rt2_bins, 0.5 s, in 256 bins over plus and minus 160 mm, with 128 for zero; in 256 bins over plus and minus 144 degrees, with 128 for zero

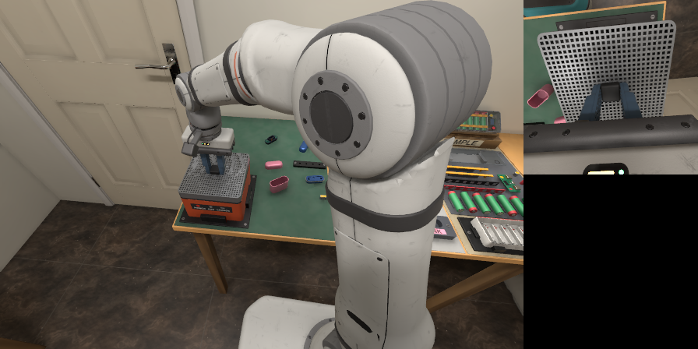R 409 342 127, 1 0 -100, -2 100 0, 25. Base. Head 8 48. Camera 1 161 579, 66 9 -74, 14 -99 0

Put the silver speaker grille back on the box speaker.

0 128 128 132 128 128 128 157 128 128 128 128 128
